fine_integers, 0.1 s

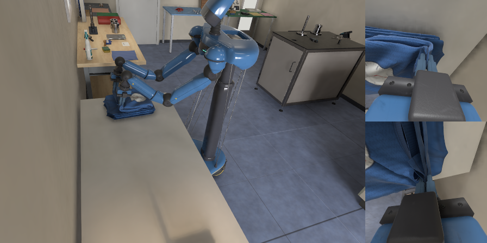R 708 -152 126, 23 4 -97, 95 21 23, 8. L 661 59 126, 22 -4 -97, 95 22 20, 8. Base. Camera 595 1506 1061, -22 -77 -60, -98 20 10
70835,-15183,12642,18603,23235,2591,816,66059,5908,12639,18366,22926,1538,779,0,0,0

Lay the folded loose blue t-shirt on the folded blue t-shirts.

71770,-15009,11212,18884,23590,1909,497,66933,6135,11212,18709,23421,706,505,6,-5,0
